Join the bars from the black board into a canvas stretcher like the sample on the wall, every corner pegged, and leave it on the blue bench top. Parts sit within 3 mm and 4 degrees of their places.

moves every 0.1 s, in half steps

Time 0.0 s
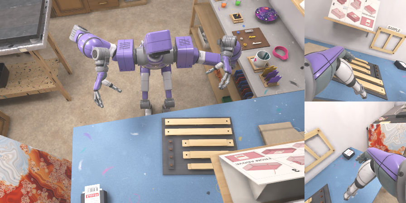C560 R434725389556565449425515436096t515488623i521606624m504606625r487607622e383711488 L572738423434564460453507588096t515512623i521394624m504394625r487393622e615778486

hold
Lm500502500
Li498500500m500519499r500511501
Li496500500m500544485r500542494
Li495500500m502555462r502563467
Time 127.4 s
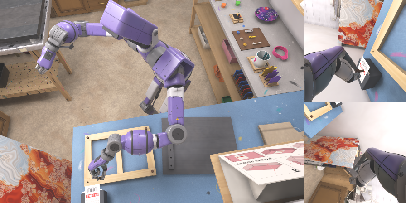C560 R339715434430571506491500400013t516527624i515567626m506543574r490540566e380720515 L416769301505575434600500508002t516465624i516443625m506454563r490457556e511738344

R433500590500514500500 L398536506497490500500
R436500588501514502500e524484563 L402536505500490500500e393512528
R448500573501512502500 L422534505500492500500e414504526
R465500550500508500500 L446524502
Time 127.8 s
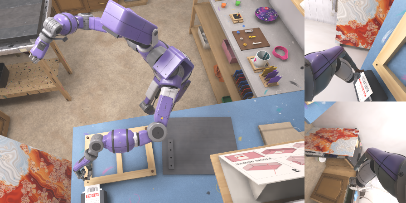C560 R326715452431571513482500402013t516527624i515567626m506543574r490540566e384717527 L397776302511575434599499515002t516465624i516443625m506454563r490457556e489741349

R483500524500504500500 L473516501498498501500
hold
R500500500
hold
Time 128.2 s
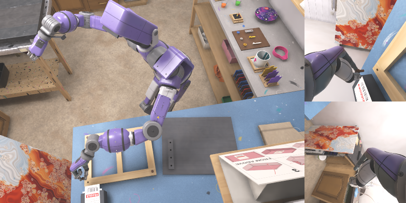C560 R324715455431571514480500402013t516527624i515567626m506543574r490540566e385717529 L394778302511574434599500516002t516465624i516443625m506454563r490457556e485742351

L500506500
L500524497502500499500
L501540494502500496500
L501550494502500496500
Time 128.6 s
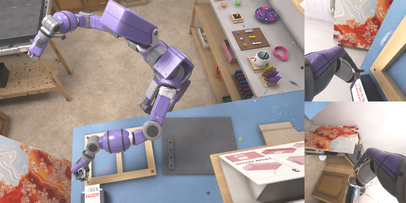C560 R324715455431571514480500402013t516527624i515567626m506543574r490540566e385717529 L394783302512575435599498516002t516465624i516443625m506454563r490457556e485743352

L499550496
L499540498
L500528500
hold
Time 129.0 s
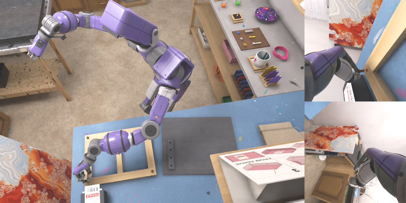C560 R324715455431571514480500402013t516527624i515567626m506543574r490540566e385717529 L394791301512575435599497516002t516465624i516443625m506454563r490457556e483745354

hold
L500498500
hold
L500502500
L500506500500500497500
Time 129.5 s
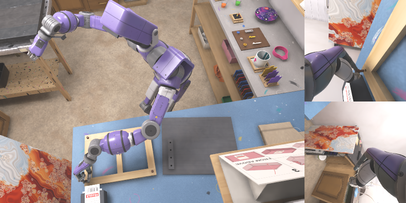C560 R324715455431571514480500402013t516527624i515567626m506543574r490540566e385717529 L394792301512575435599498516002t516465624i516443625m506454563r490457556e483746354

L500510500
L498510501
L500510500
L500508500
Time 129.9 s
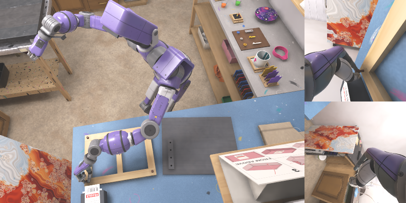C560 R324715455431571514480500402013t516527624i515567626m506543574r490540566e385717529 L394794301513575435599496516002t516465624i516443625m506454563r490457556e482746355

L500508500
L500510500
L500510500
L500510500
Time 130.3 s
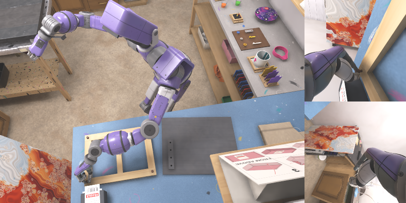C560 R324715455431571514480500402013t516527624i515567626m506543574r490540566e385717529 L394796301513575435599496516002t515465624i516443625m506454563r490457556e482747356

L500512500
L500510500
L500508500
hold
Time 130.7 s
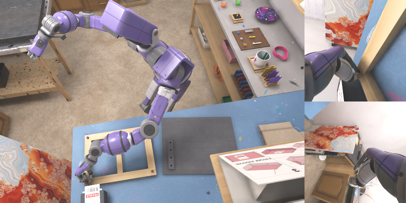C560 R324715455431571514480500402013t516527624i515567626m506543574r490540566e385717529 L394798301513575435599496516002t515465624i516443625m506454563r490457556e482747356

hold
Lt500489496i502511496
Lt500497499i500503499
Lt500501500i500499500
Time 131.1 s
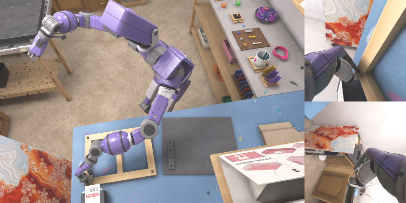C560 R324715455431571514480500402013t516527624i515567626m506543574r490540566e385717529 L394798301513575435599496516003t515467624i516442625m506454563r490457556e482747356

L500504500t500501500i500498500
Lt500502500i500498500
Lt500502500i499497500
Lt500506500i499492500m500500502r500501502
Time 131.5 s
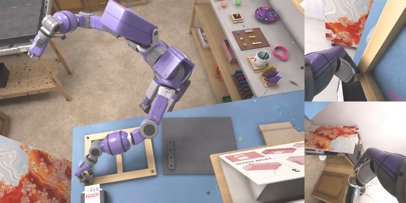C560 R324715455431571514480500402013t516527624i515567626m506543574r490540566e385717529 L394798301513575435599497516006t515469624i516441625m507454563r490457556e482747356

Lt500505500i499490500m500502507r500501505
L500502500t500502500i499490501m500501504r500501505
Li499492501m500501506r500501506
L500500500i500494501m500500505r500501505
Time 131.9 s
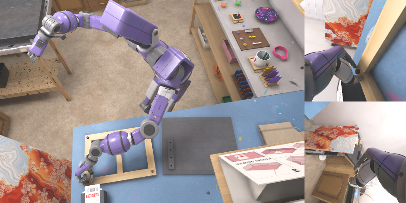C560 R324715455431571514480500402013t516527624i515567626m506543574r490540566e385717529 L394798301513575435599496516015t515473624i515430626m507456570r490459563e482748356

L500490500i500501500r500501504
L500480500i500504500
L499468498m500500502
L500456500
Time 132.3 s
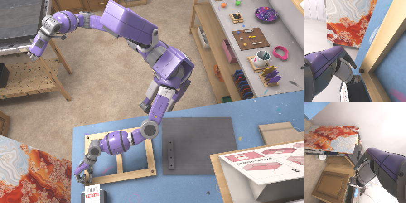C560 R324715455431571514480500402013t516527624i515567626m506543574r490540566e385717529 L394793301513575435599496516013t515472624i515433626m507456574r490460566e482747355

L499434506
L498418514
L493406531e505466481
L491412540
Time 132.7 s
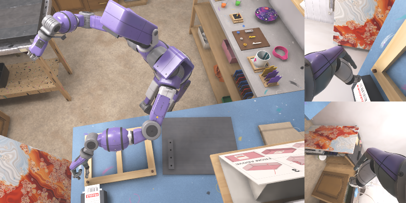C560 R324715455431571514480500402013t516527624i515567626m506543574r490540566e385717529 L393776305513575435599497516013t515472624i515433626m507456574r490460566e484742352

L488428547
L491454540
L494478522
L498492507
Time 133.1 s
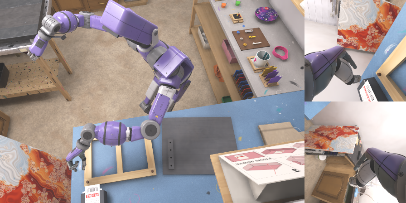C560 R324715455431571514480500402013t516527624i515567626m506543574r490540566e385717529 L392768312513575435599496516013t515472624i515433626m507456574r490460566e483738351

hold
hold
hold
hold
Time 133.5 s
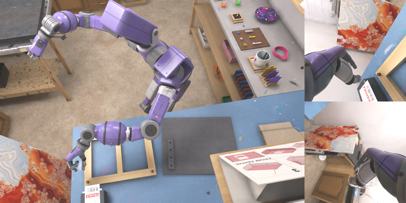C560 R324715455431571514480500402013t516527624i515567626m506543574r490540566e385717529 L392768312513575435599496516013t515472624i515433626m507456574r490460566e483738351

hold
hold
hold
hold
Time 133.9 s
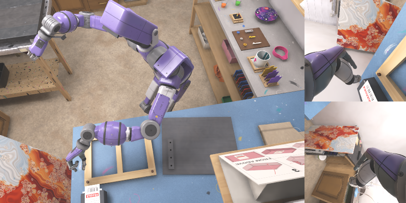C560 R324715455431571514480500402013t516527624i515567626m506543574r490540566e385717529 L392768312513575435599496516013t515472624i515433626m507456574r490460566e483738351

done
